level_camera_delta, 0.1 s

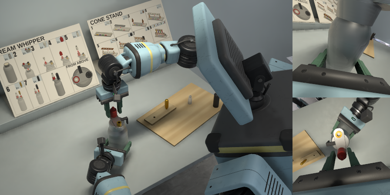R -142 1013 1145, -1 100 -1, -87 -1 -50, 37. L -130 1160 1127, 31 23 92, 95 0 -32, 76. Base. Camera 1227, -1 64 77, 100 2 0

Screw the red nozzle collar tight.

R500500500501476500463 L500500500500500500490
